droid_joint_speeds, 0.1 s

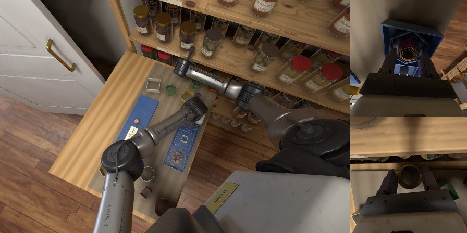R joints 22 35 -30 81 6 -79 80, 551 -435 62, 31 -48 -82, -84 -54 0, 56. L joints 54 -21 -105 66 59 -77 31, 304 -244 65, 0 0 -100, -90 -43 0, 53. Torso joints 534. Base. Camera 198 -35 794, 23 -21 -95, -67 -74 0

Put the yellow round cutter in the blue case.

[-0.21, 0.20, 0.03, 0.74, 0.12, -0.27, -0.14, 0.54, 0.08, 0.33, -0.02, 0.63, -0.06, -0.11, 0.15, 0.44, 0.000, 0.000, 0.000, 0.00]
